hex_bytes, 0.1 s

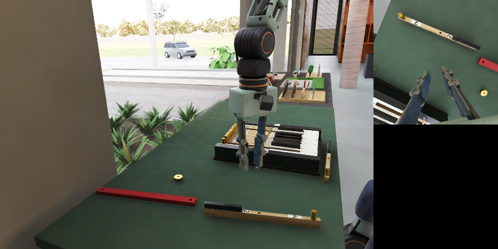R 146 315 628, 0 100 0, -93 0 -37, 29. Base. Camera 405, -2 32 95, 100 5 0

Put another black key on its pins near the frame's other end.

8678D881E7FB7E660BCA3800800800
